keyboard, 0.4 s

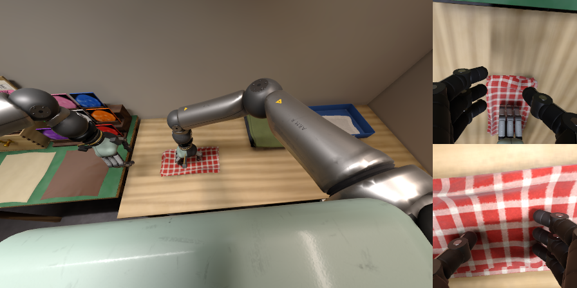R -138 692 331, -2 100 1, -100 -2 -9, 67, tips 0 -43 145, 23 42 147, 0 42 147, -23 41 146. L -375 547 277, 15 99 7, -8 -5 100, 42, tips 0 31 145, 23 -29 146, 0 -29 147, -23 -29 146. Base. Head -5 58. Camera 1479, 0 85 53, 100 0 0

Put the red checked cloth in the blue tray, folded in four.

R> f3 s1
